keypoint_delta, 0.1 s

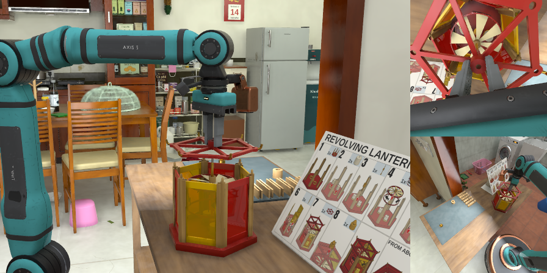R 21 239 1058, 0 100 1, -66 -1 75, 23. Camera 491, 0 21 98, 100 -1 0

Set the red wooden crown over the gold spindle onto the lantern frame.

R500516492484501517515501482
